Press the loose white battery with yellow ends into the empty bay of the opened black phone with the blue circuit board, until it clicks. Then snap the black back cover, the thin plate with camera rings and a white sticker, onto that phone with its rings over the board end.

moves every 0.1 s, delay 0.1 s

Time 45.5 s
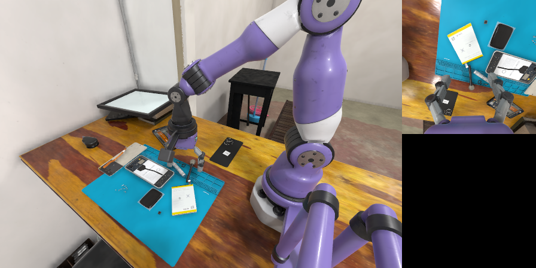C536 R489589331500600495400500505073

R496523486499479500500
R498515494499490500500
R499506498
hold
hold
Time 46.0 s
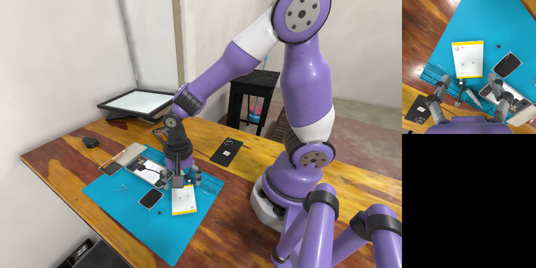C536 R488596327501600495401500485073

hold
R499507500
R499514500
R500516500
R500514500
R500509500
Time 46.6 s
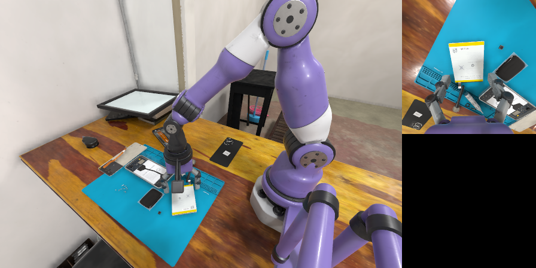C536 R487601327501600495401500485073

R500504500
hold
hold
R500500500500500500487
hold
hold
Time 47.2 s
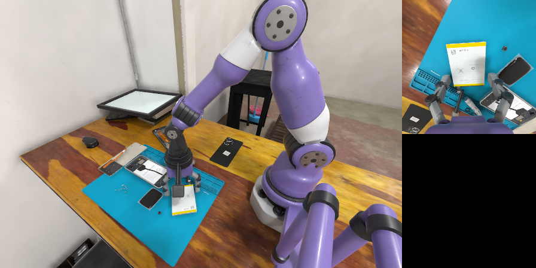C536 R487603327501600495401500485073

hold
hold
hold
hold
R500503499500500501496
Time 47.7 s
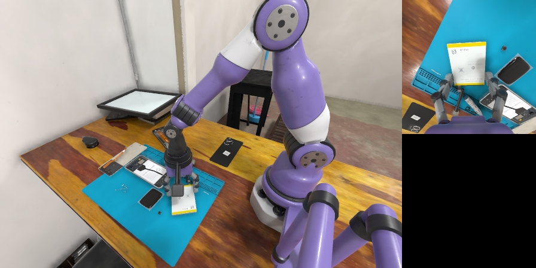C536 R487602327502600495401501485062

hold
hold
R500500500500500500500
hold
hold
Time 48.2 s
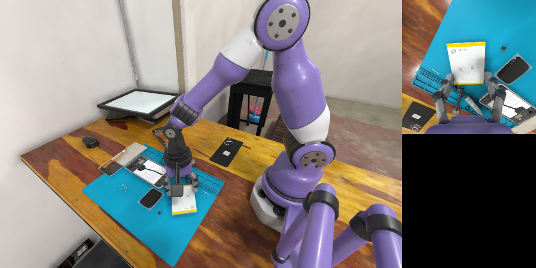C536 R487602327502600496401502485059

hold
R500500500500500500500
hold
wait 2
R500500500500500500510
hold
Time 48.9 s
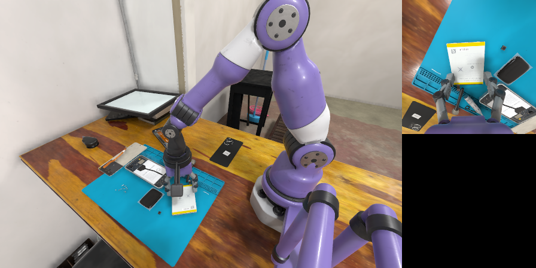C536 R487602327502600496401502485058

hold
hold
hold
hold
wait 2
R501503500499500502500
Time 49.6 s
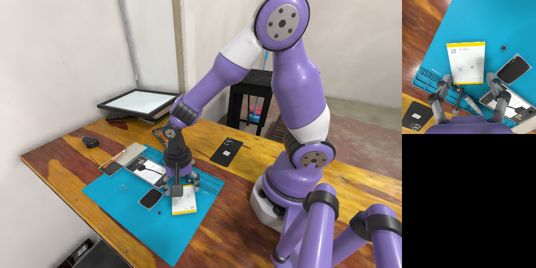C536 R487602327502600496401502485068

R502506500498501503500
R502505500
R501503500500500501500
R500502500
hold
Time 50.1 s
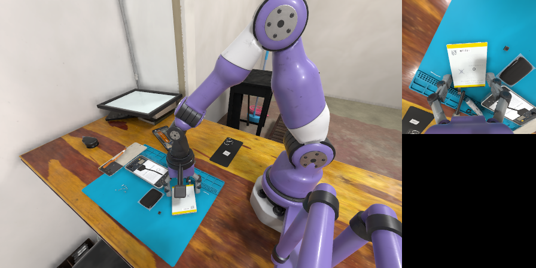C536 R488604327499600494401499485069

hold
R500499500500500499500
R500498501
R500498501
R500499500501500500500
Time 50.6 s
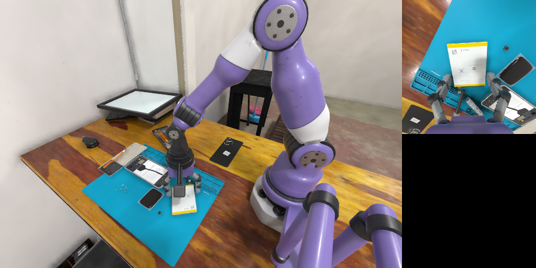C536 R488603327501600494401500485068

hold
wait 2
R499500500500500500491
hold
R500500500
hold
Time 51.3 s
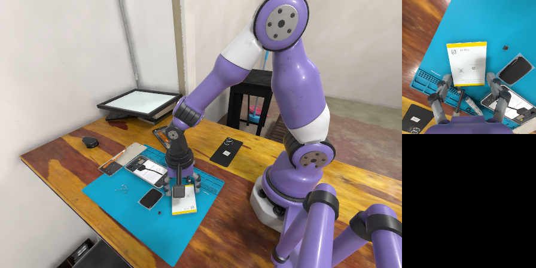C536 R488603327501600495401500485068

hold
hold
hold
R500500500500500500494
hold
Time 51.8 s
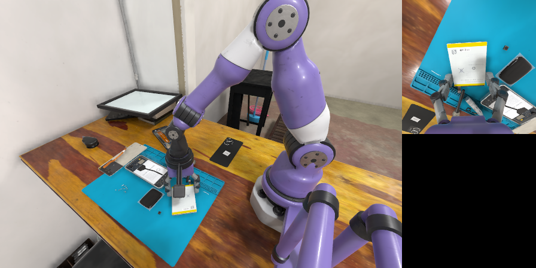C536 R488603327501600495401500485063

hold
R500490501
R499481503500504500500
R493480513500517500500
R488484524499531500500
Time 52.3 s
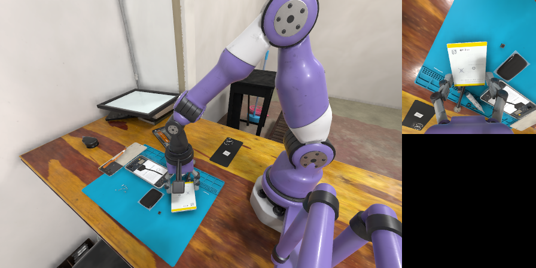C536 R487598328500600495400500491063

R485491530500539500500
R484497533500542500500
R483500533500542500500
R483500533501542500500
R483500533501543500500
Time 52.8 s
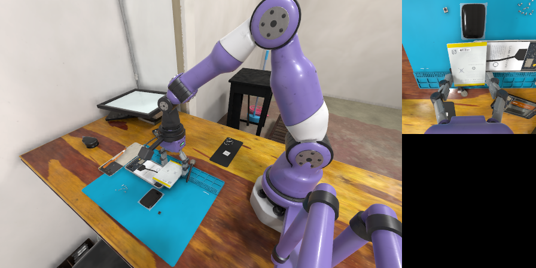C536 R479594345497600495422501562063

R483500533501543500500
R483500534501543500500
R484500534500543500500
R484499534500543501500
R483499533501543500500
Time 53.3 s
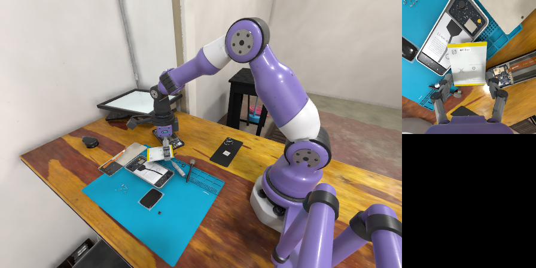C536 R470594364496600499492501600063

R483500533501543500500
R483500533501543500500
R484501532501541501500
R485502529501537501500
R489505521501527500500
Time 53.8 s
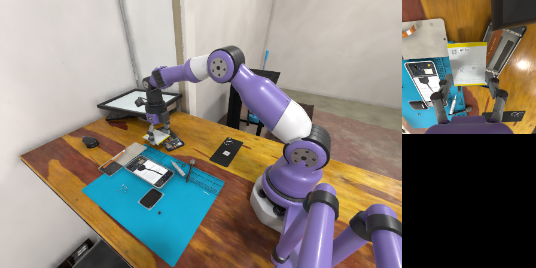C536 R461594382497600503566500575063

R493508513500517500500
R496506506
R499502501501502501500
hold
hold
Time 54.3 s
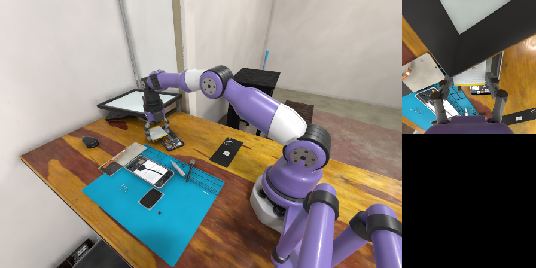C536 R458597387497600504581500558063

hold
R509502507499500499500
R519506513
R519511512
R513514509500501500500
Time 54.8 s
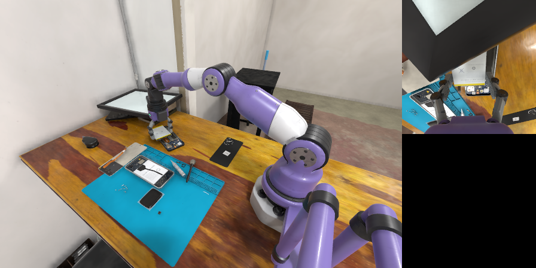C536 R463598390497600503581500558063

R507510505
R502504501
R500501500
hold
hold
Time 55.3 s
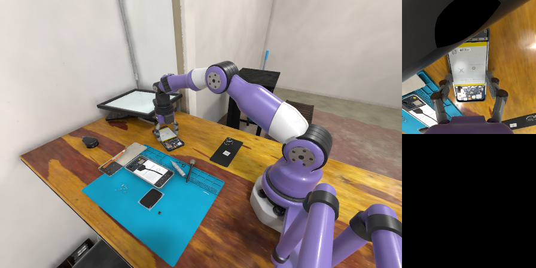C536 R466602392497600503582500558063

R500500500500500500510
R500500500500500500504
hold
hold
hold
hold
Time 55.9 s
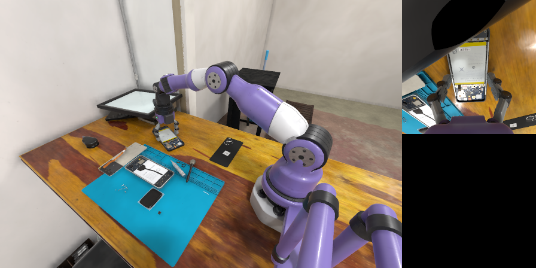C536 R466602392497600503582500558067

R500499500
R500493500
R500488501501500500460
R498490503504500503460
R496494505508500506460
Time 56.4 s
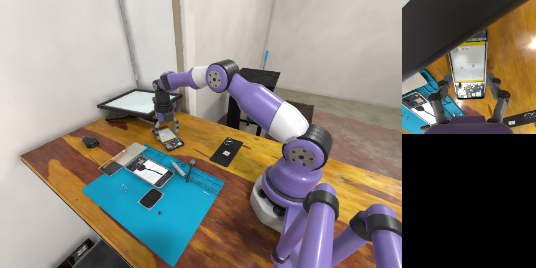C536 R466599392497600505582500558067

R496496506509500506500
R497497505508500505500
R498499503505500503460
R499500501502500501478
hold
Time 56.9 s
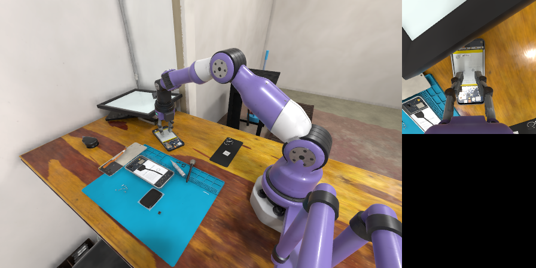C536 R464597395488598517582500558027

hold
hold
hold
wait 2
R500505500
R499510500500499500500
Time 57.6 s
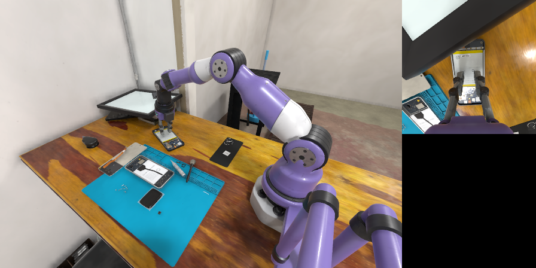C536 R464598395488598517582500558020

R499510500
R500507500
R501506500
R501508500
R501509500
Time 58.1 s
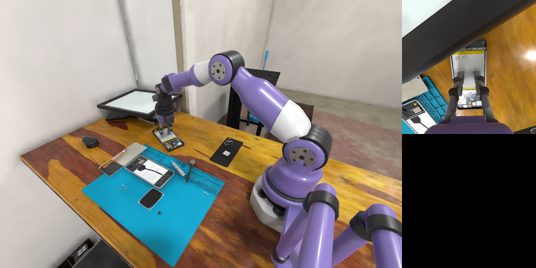C536 R464600395488598517581500558020

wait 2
R502499499499499500500
R506491497499495499500
R519486493499482499500
R533487487498469498500
R541492484497461496500
